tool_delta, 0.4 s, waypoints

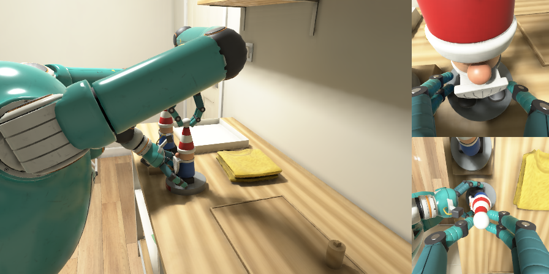R -51 279 863, 0 100 0, 94 0 35, 18, tips 0 -18 145, 12 19 146, -12 15 145. L -66 458 859, 70 68 20, 20 8 -98, 91, tips 0 55 146, 12 -54 147, -12 -54 147. Base. Camera 499, 1 35 93, 100 -3 0

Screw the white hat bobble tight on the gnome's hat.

R502503500501500599485t500519492i500485494m500489495 L493499505501498501501t500500500i500500500m500500499 B500500500
